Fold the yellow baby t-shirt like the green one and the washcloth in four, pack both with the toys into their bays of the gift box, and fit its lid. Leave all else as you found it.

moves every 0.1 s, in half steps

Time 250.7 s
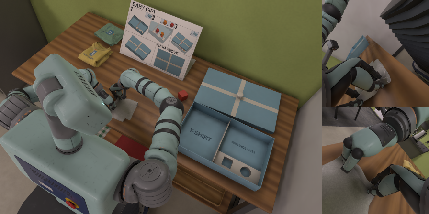C556 R460744423511599495411512545004t513527606i519544606m503545606e520676362 L452743404511599494411513545003t511475605i518460605m503459606e361709392

Rt500509497i499495498m501497498 Lt503474491i498512494m501506496
Rt501517495i498491496m501496497
Rt502523492i498487494m501494496
Rt502525491i498485494m500493496
hold
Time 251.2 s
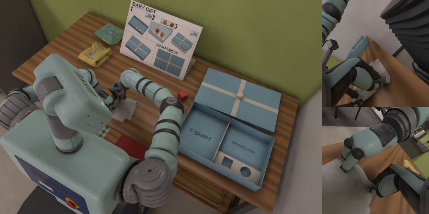C556 R460744423511599495411512545000t513531605i517543606m503544606e520676362 L452744404511599494411513545001t511473605i517459605m505459605e361709392

hold
hold
R504494496 L500494498502500502500
R504486496 L502486496
R504476496502500502500 L504474496502500502500m499506497
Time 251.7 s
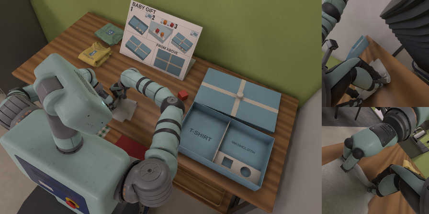C556 R460743423511599495411512545000t513531605i517543606m502543605e521675362 L452742404510599495411512545001t511472605i517459605m505459605e361708392

R504466494502500504500 L504466494502500504500
R506456492502500504500 L506460492502500506500
R510450493504500504500 L510452493502500506500
R515448491504498506500 L515448491504500506500
R519448487504498508500 L519448489504500506500
